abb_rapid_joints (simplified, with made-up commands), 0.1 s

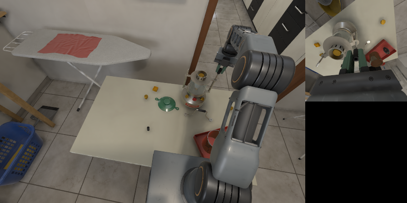R joints 9 42 69 0 69 10, 615 -91 295, 0 0 -100, -33 -94 0, 15. Torso joints 576. Base. Camera 11 177 812, 56 8 -83, 15 -99 0
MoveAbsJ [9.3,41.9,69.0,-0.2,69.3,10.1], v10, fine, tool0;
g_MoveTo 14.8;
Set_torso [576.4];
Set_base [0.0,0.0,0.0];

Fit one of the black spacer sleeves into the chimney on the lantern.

MoveAbsJ [9.3,42.2,69.4,-0.2,68.6,10.1], v40, fine, tool0;
g_MoveTo 0.5;
